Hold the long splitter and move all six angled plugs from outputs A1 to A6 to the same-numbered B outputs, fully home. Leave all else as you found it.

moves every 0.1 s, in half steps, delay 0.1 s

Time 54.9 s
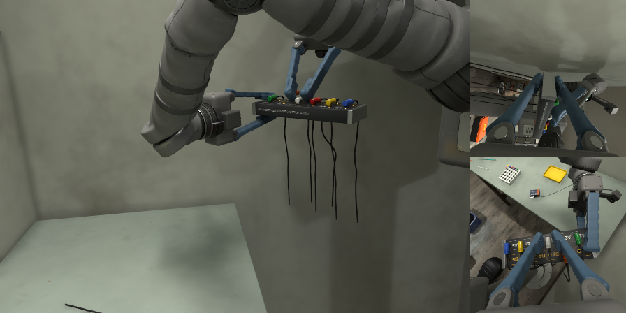C516 R529528448460577449421500562018e625434494 L518534469576497565497400499024e503480377

hold
hold
hold
hold
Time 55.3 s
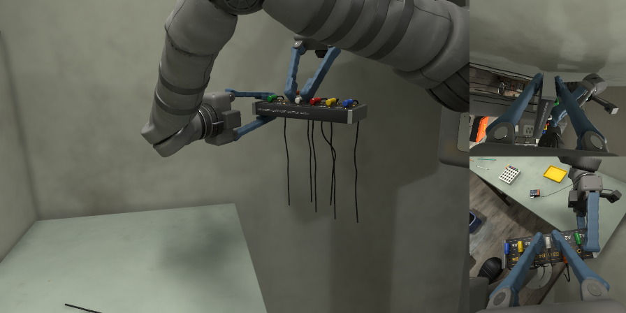C516 R529528448460577449421500562018e625434494 L518534469576497565497400499024e503480377

hold
L500494500498500497500
L498492501
L498492501497498495500
hold
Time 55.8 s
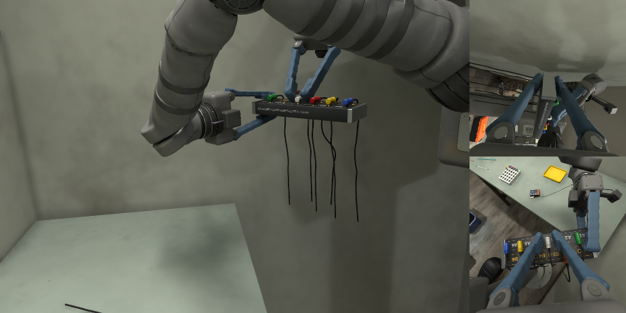C516 R529528448460577449421500562018e625434494 L518534469576496565496400499024e504480377

L500496500
hold
hold
R500500500500500500482
hold
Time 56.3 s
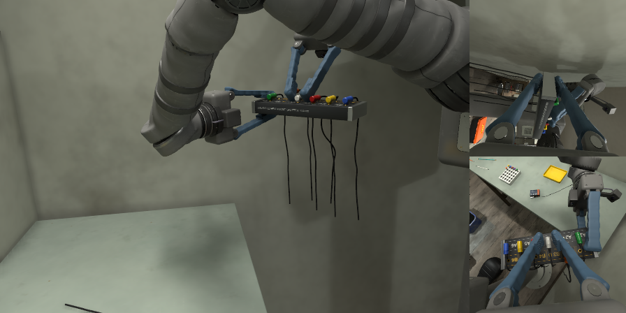C516 R529528448460577449421500562018e625434494 L518533469576496565496400499024e504480376

hold
hold
hold
hold
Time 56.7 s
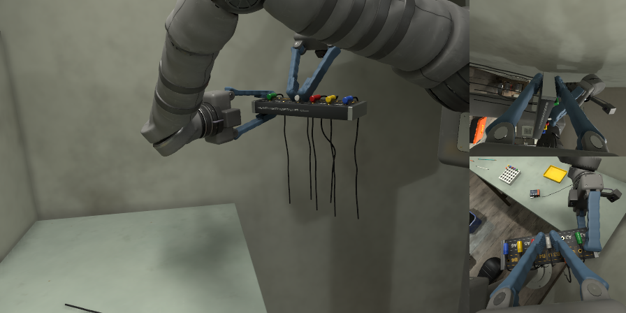C516 R529528448460577449421500562009e625434494 L518533470576496565495400499024e504480376

hold
hold
hold
hold
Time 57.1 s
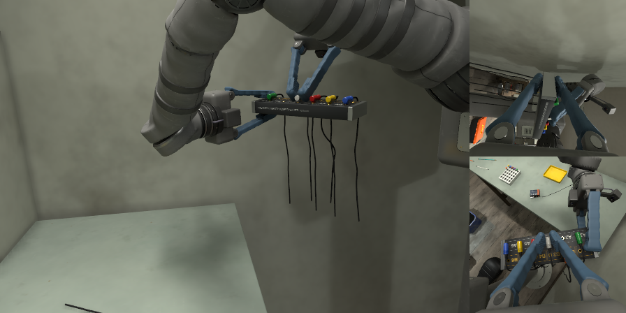C516 R529528448460577449421500562009e625434494 L518533470576496565496400499024e504480376

L500500500
L500502500
L500506500
L500510500
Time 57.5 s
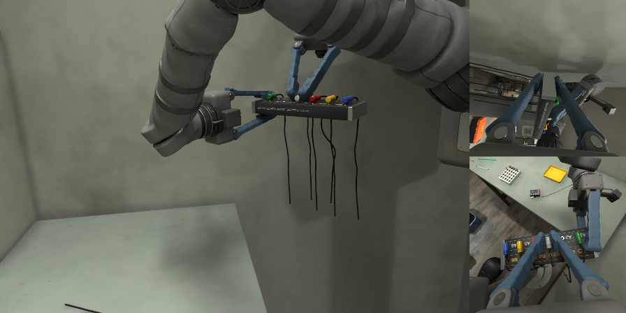C516 R529528448461577449421500562009e625434494 L518533470576496565495400499024e504480376

L500514500
L500518500
L500522500
L500524500
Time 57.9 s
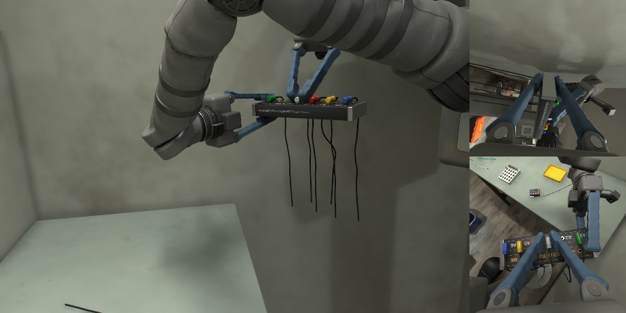C516 R529529448461577449421500562009e624434494 L518535470576496565494400501024e503480377

L500526500
L499530498
L496528498505500504500
L495522496
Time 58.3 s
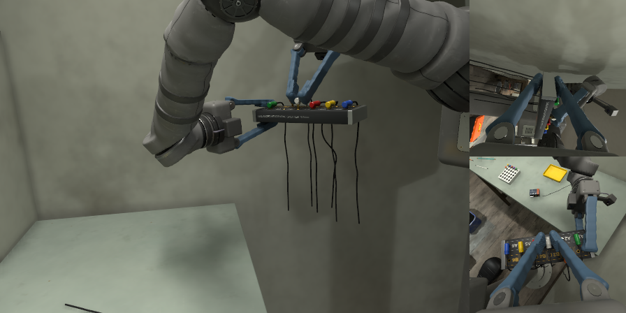C516 R529528448460576449421500562009e624434494 L518539469576496565494400501024e502482378

L492510491
L487504482
L482500476
L476496470
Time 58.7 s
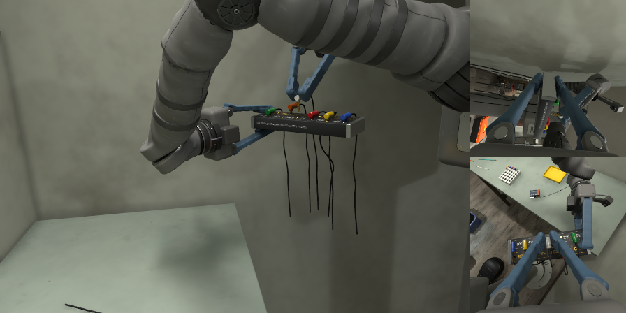C516 R529527448460576449421500562009e625434494 L517541468576496565496400498024e501484378

L477492472
L482490476
L487492485
L493494492
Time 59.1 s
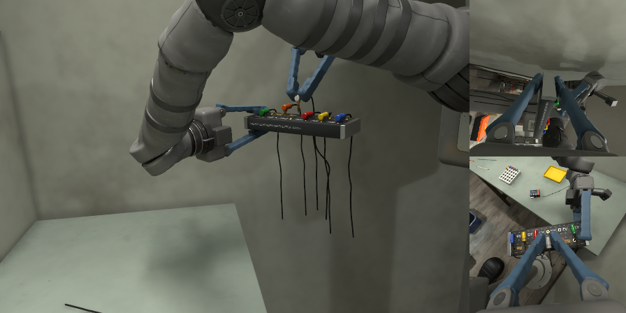C516 R529528448460576449421500562009e625434494 L513540464576496565496400499024e502485375

hold
hold
hold
hold
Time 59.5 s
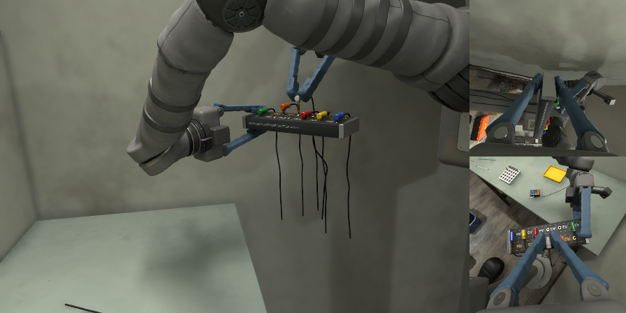C516 R529528448460577449421500562009e625434494 L513540463576496565496400499024e502485375

hold
hold
hold
hold
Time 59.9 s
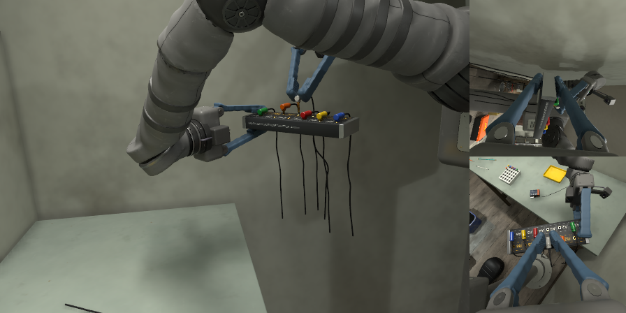C516 R529528448460577449421500562009e625434494 L513540463576496565496400499024e502485375

hold
hold
hold
hold
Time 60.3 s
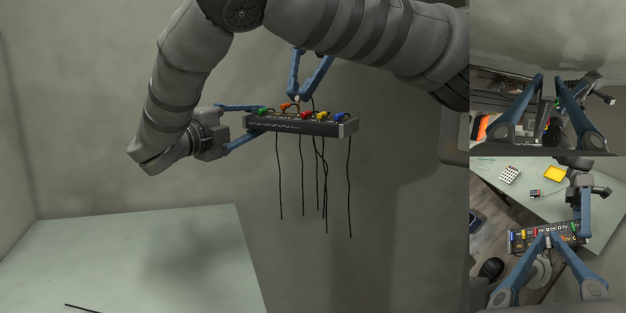C516 R529528448460577449421500562009e625434494 L513540463576496565496400499024e502485375

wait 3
L501494497
L501490497
L501488497
L502488499
